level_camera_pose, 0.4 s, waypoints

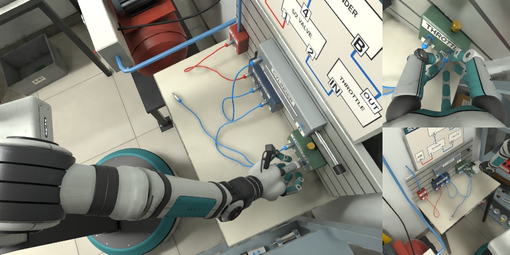R 154 777 98, 72 60 35, 25 25 -94, 34, tips 0 -25 147, 24 -8 146, 14 20 147, -15 21 147, -26 -8 147. Camera 884, -15 95 28, 99 16 0
R539694274572560535525525406034t500500500i500500500m500500500r500500500l500500500

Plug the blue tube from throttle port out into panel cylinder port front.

R527691275567560544537525410034m501500500r501499500l501500500
